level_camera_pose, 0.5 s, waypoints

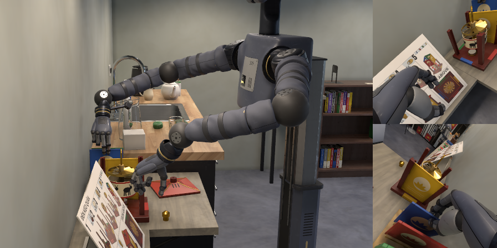R -311 551 1824, 0 100 -4, 10 -4 -99, 0, tips 15 39 124, 24 54 125, 7 54 125, -10 41 60, -21 40 54. L -99 532 1352, 3 99 13, 97 0 -26, 44, tips 15 -17 124, 23 -76 126, 6 -77 126, -10 -40 66, -22 -39 59. Base. Camera 735, 0 23 97, 100 -1 0
R422638706500600496510496401000t500500500i500500500m500500500r500500500l500500500 L475633588503599513597500474044t500500500i500500500m500500500r500500500l500500500 B500500500

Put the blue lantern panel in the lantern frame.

R424614700500600496510496401000t502518493i498491497m499491496r499502497l500502496 L475633588503599514597501474044r500499499
